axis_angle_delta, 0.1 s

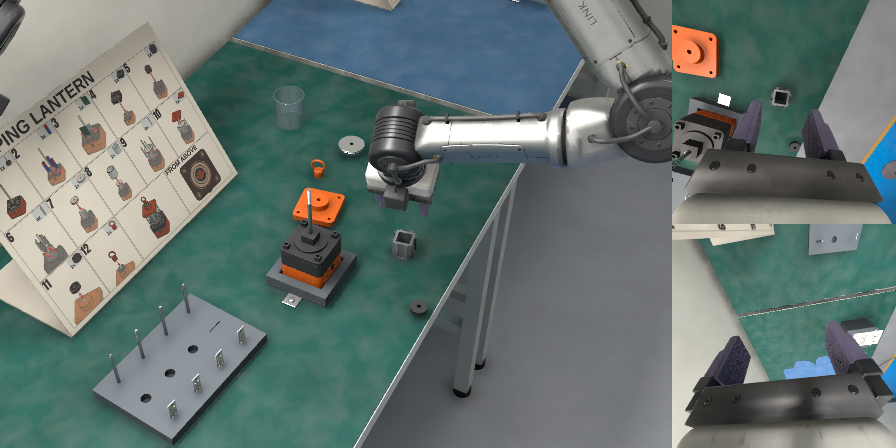R 576 -150 359, 0 0 -100, 0 100 0, 94. L 88 204 128, -37 -7 -93, -18 98 0, 52. Base. Camera 1008 584 1046, -63 -34 -70, -47 88 -1

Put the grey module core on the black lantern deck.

right position: 0.0 0.0 0.0
left position: 0.1 -0.1 -4.6; rotation: -0.37 0.54 0.76 0.2
base: 0.0 0.0 0.0
